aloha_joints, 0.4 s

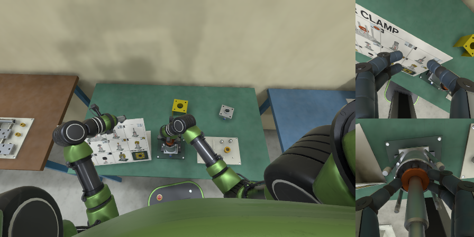R joints -24 -10 105 32 -72 123, 390 -25 155, 1 -1 -100, -22 -98 1, 40, tips 0 -29 145, 12 28 147, -12 27 147. L joints 12 -14 136 45 -92 103, 442 203 341, 40 -2 -92, 29 -95 14, 39, tips 0 29 146, 12 -27 146, -12 -28 146. Torso joints 816. Base. Camera 94 -11 1001, 44 -8 -89, -19 -98 0
[0.207, -0.241, 2.376, 0.790, -1.598, 1.790, 0.31, 0.000, 0.029, 0.146, 0.012, -0.027, 0.146, -0.012, -0.028, 0.146, -0.415, -0.170, 1.841, 0.564, -1.259, 2.144, 0.31, 0.000, -0.029, 0.145, 0.012, 0.028, 0.147, -0.012, 0.027, 0.147, 0.816, 0.000, 0.000, 0.000]

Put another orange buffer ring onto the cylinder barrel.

[0.207, -0.241, 2.376, 0.790, -1.597, 1.790, 0.32, 0.000, 0.029, 0.146, 0.012, -0.027, 0.146, -0.012, -0.029, 0.147, -0.414, -0.168, 1.915, 0.553, -1.324, 2.185, 0.48, 0.000, -0.042, 0.145, 0.012, 0.041, 0.147, -0.012, 0.041, 0.147, 0.816, 0.000, 0.000, 0.000]
